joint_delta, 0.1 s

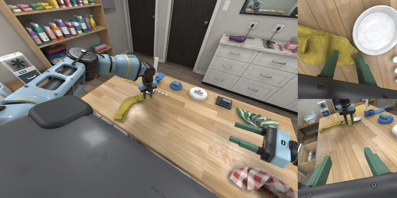R joints 37 27 -7 110 -88 79 -48, 464 -142 1017, 17 92 -34, 98 -18 -2, 68. L joints 106 39 -113 71 97 -66 -94, 573 324 866, 0 0 -100, 83 -56 0, 37. Torso joints 472. Base. Head 32 47. Camera 137 42 1391, 58 36 -73, 53 -85 0

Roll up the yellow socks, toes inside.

R500500500499500500500500 L497499500499498503500500 B500500500 E500500
